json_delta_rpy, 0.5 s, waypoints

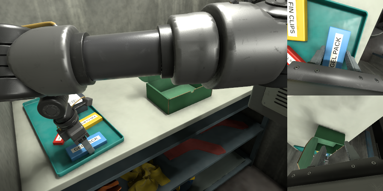R 542 -204 156, -10 61 -79, -82 -50 -28, 55. L 457 501 20, 3 -26 -97, -99 -14 0, 58. Base. Camera -79 560 523, 74 -40 -54, -50 -86 -4

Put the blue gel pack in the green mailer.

{"right": {"position": {"x": 0.7, "y": 0.1, "z": -0.6}}, "left": {"position": {"x": 0.4, "y": -2.8, "z": 61.3}, "rotation": {"roll": 0.0, "pitch": 0.0, "yaw": -0.1}, "grip": 0.50}}
